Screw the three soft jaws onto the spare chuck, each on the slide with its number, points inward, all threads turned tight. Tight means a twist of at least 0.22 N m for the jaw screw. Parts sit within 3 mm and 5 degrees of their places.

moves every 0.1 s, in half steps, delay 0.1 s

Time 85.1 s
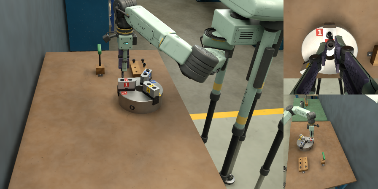C533 R487632504500600501483499599014e549594443

hold
hold
hold
R500510500
R500520500
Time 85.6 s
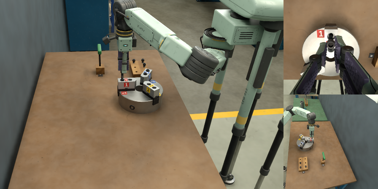C533 R487634504500600500483500599014e549595442

R500522500
R499518502
R500522500
R500526500
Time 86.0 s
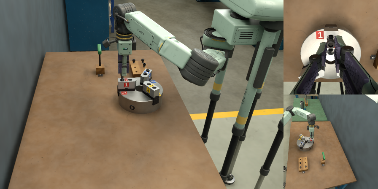C533 R486638504500600500483500599014e549597442

R500526500
R500522500
R500514500
R500508500500500500512
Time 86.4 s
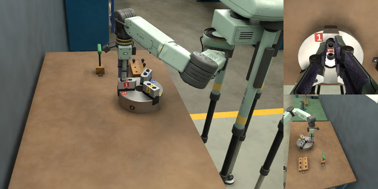C533 R486643504500600500483500599014e549599441

hold
hold
hold
hold
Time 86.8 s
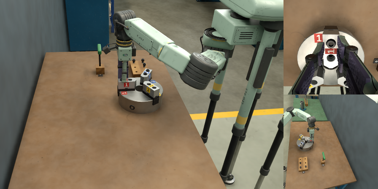C533 R486644504500600500483500599026e549599441

hold
R505482512
R510468528
R520472560500500500503
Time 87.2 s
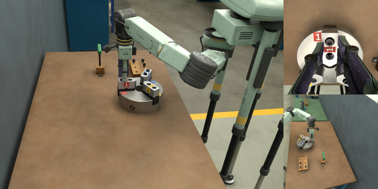C533 R487641505500600500483500599026e549599441

R531490586500500500503
R536500603
R538502605
R538500605e444476548
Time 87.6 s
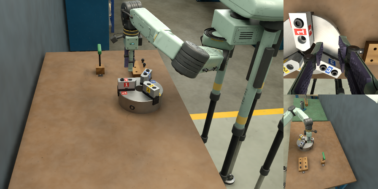C533 R493639523500600500483500599029e542593447

R537500607
R538500609e430492561
R538500605e426504568
R539500608e427502576
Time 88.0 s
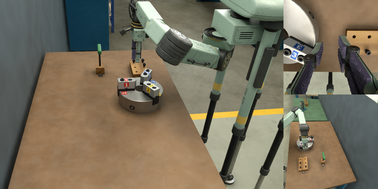C533 R501639546500600499483501599029e530588458

R537502607e425510584
R536512604e432510588
R535528600e443504587
R527556577
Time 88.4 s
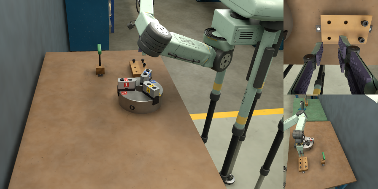C533 R509641567500600499483501599029e514589475

R517574549
R508574523
R502554507
R500532500
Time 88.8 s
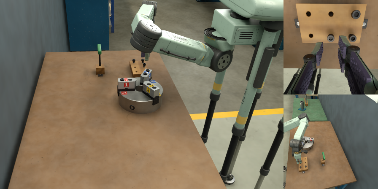C533 R512654577500600499483501599029e507591487

R501516498
R499506498
hold
hold
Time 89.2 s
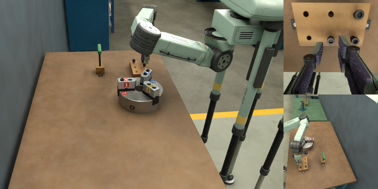C533 R512658577500600500483500599029e507593487

hold
R500508500500500500497
R501516502
R501520502
R500516500
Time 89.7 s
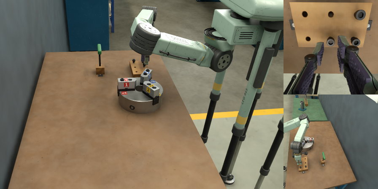C533 R512660577500600500483500599026e506594487

R500510500
R500506500
hold
hold
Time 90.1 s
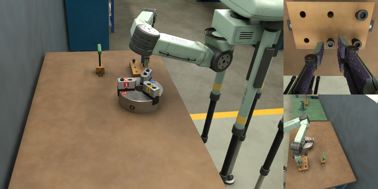C533 R512662577500600500483500599026e506595487

R500500500500502500484
hold
R500500500500500500500
hold
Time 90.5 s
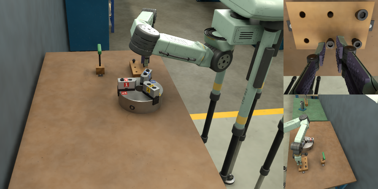C533 R512662577500600500484500599017e506595487

hold
hold
R500500500500500500496
R500500500500500500505
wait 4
R500478500
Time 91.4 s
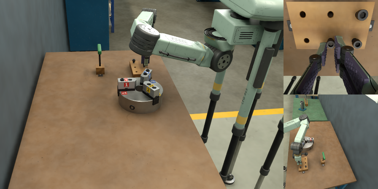C533 R512662577500600500484500599014e506595487

R500450500
R501422498e512474495
R497406495e509482497
R496402480e513486485
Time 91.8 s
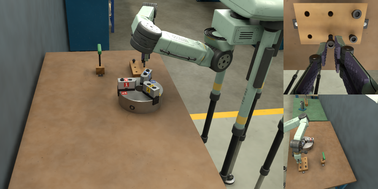C533 R512653577500600500484500599014e507591486

R491406462e521484471
R485422437
R479446415
R476472399
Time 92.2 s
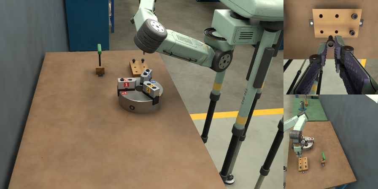C533 R510634569500600501484499599014e512588480

R474490396
R473498394
R474500392e565520421
R474502392e583496424
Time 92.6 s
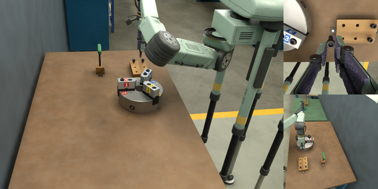C533 R505630548500600501484499599014e522593463

R473502394e584494433
R474500392e589490441
R473500394e577502450
R476500399e574496461
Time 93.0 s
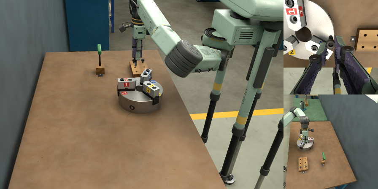C533 R500630526500600501484499599014e540593448

R479502410e567492470
R484510435e546498480
R491518462e523510486
R494520484
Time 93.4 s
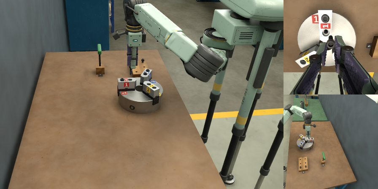C533 R496631508500600501484499599014e553593441

R499512496
R500506500
hold
hold
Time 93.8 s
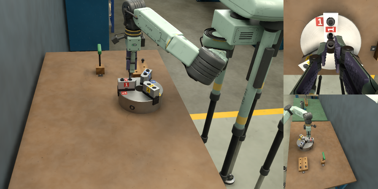C533 R495634505500600500484500599014e554595440

hold
R500510500
R500518500
R500522500
